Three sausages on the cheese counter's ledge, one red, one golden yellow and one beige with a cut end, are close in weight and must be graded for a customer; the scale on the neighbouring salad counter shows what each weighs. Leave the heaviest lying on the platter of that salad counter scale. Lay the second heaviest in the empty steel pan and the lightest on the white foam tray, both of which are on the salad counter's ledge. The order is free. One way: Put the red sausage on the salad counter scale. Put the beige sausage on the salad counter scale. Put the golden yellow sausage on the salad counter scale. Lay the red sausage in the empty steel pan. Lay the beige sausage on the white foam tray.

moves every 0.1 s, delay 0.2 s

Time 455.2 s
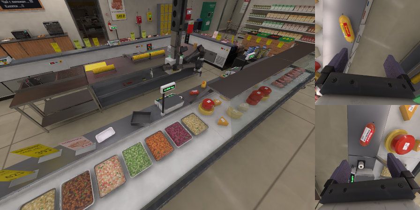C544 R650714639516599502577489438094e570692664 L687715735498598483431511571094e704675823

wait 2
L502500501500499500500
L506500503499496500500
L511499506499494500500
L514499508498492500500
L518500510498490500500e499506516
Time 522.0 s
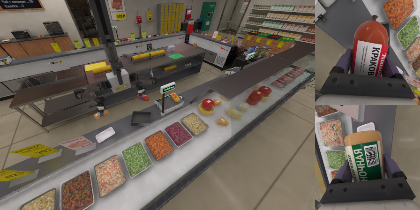C544 R331742464489587453438531572077e261704517 L450739537526588460465470412073e483724619

hold
R501511487 L497511481
R501525474 L494525462
R500533466 L491534452500501500500
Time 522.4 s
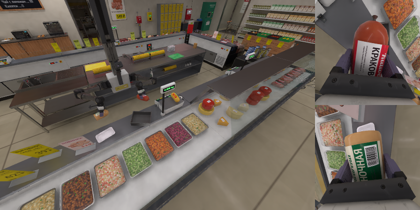C544 R331742464489587453438531572077e261704517 L450739537526588459465470412073e483724619

R500531467 L491532452
R500533468 L492533453499501500500
R501533468 L492533454499501500500
R501532468e518511491 L492533454
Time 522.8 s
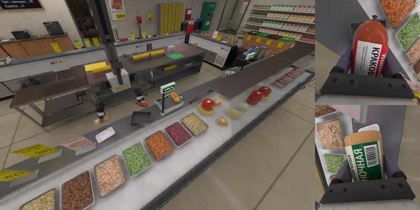C544 R331756451489588453438531572077e265709513 L447753518526588460464470412073e476730607

R501532469 L492534456499501500500
R500532473500501499500 L494538466
R500534479 L495542477
R501535488 L498545488
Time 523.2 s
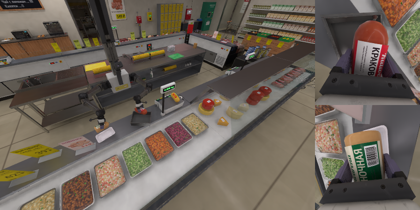C544 R331770438489588453438531572077e272715510 L444769500525588459463469412073e466737594

R501535494499500500500 L499544495
R501531497 L500541499
R500525499 L499536499
R500516499 L499527499
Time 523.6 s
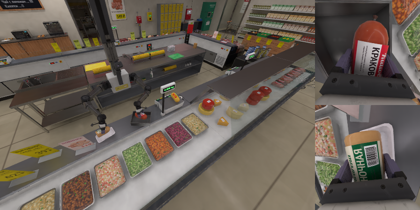C544 R331786434488588453439531573077e277722507 L443788496525587459463469412073e461746591

R500511498500500500517e502502500 L500519498500500500521
R501505498 L501508498
hold
hold
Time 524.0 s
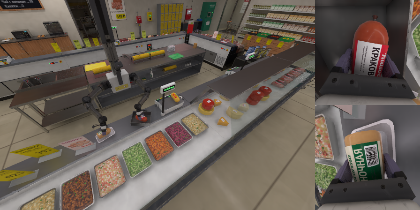C544 R331793434489587453439531573077e278726506 L443799496525587459463469412073e459753591

hold
hold
hold
hold
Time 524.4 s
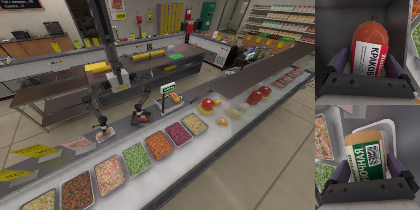C544 R331793434489588453439531573094e279726506 L443799495525587458463469412094e459753591

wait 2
R499500500 L499500501
L499500501
R499500501
hold
L500500500
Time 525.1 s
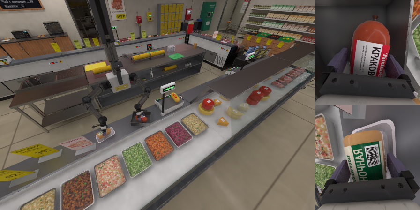C544 R331793434489588453439531573094e278726506 L443799496525587458463469412094e460753592

hold
R500494502 L500494502
R498483505 L500484506
R497471509 L500471510
R496462512 L500462513e515478509
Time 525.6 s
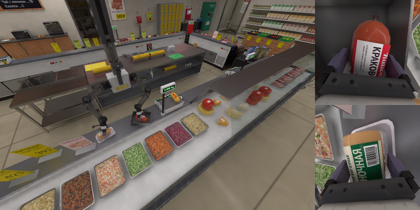C544 R331793434488588453439531573094e278726507 L443798496525587459463469412094e460753592

R496457515 L499457515
R494456517e481479509 L499456517
R492458520 L495457520
R489460523 L492460524
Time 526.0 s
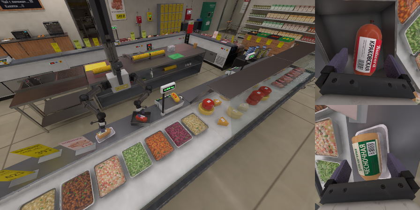C544 R330778439489587453439531572094e271719509 L443784501525587458463469413094e465746595

R486463526 L487463526
R483466528 L485466528
R486475523 L487474523
R492487512 L493488513
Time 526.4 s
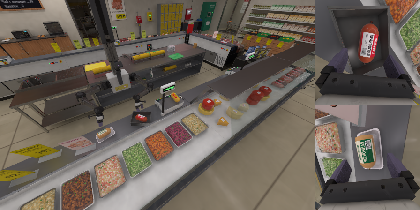C544 R325762448489587453438531572094e262713514 L440768511525587458463469413094e470738599

hold
L500500499
hold
hold
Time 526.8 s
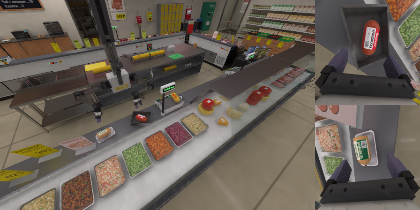C544 R322755454489587453438531572094e256712517 L436761517525587458463469412094e472735601

hold
hold
hold
hold
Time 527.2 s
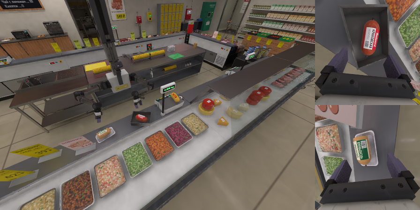C544 R322755454489588453439531573094e256712517 L436761517525587458463469412094e472735601

hold
hold
hold
hold
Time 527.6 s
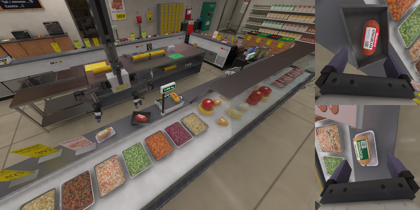C544 R322755454489588453439531573094e256712517 L436761517525587458463469412094e472735601

done
